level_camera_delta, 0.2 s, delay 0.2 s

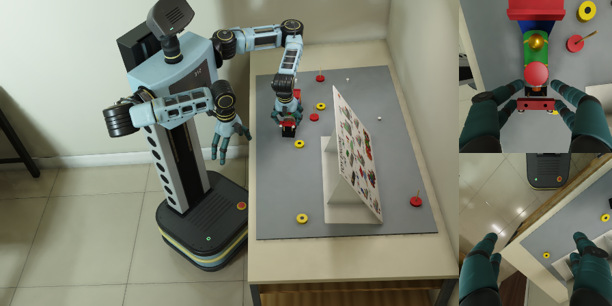R -136 1138 1105, 0 100 0, 67 0 74, 112, tips 19 -66 131, 19 66 131, -19 66 131, -19 -66 131. L 65 1340 1428, 4 98 20, 97 0 -23, 39, tips 19 30 130, 19 -25 130, -19 -37 131, -19 38 131. Base. Camera 2213, -9 72 68, 99 13 0

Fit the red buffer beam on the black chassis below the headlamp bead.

R500500500500500500500 L502506504501500499499t500500500m500513498r500487498 B500500500
